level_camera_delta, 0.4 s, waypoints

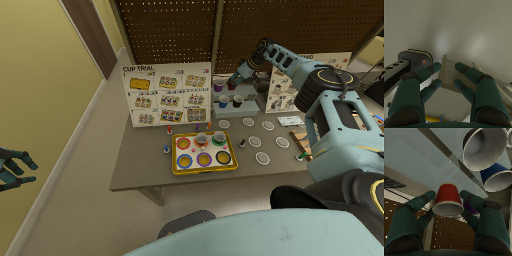R 228 420 641, -34 89 30, -67 0 -74, 43, tips 18 -30 131, 19 29 131, -19 29 131, -19 -29 131. L -509 405 133, 0 100 0, -47 0 88, 24, tips 19 20 131, 19 -20 131, -19 -20 131, -19 20 131. Base. Head -18 52. Camera 566, 0 79 61, 100 0 0

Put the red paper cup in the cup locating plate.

R500500500500500500490t500505500i500494500m500496500r500502500 L500500500m500500500r500500500
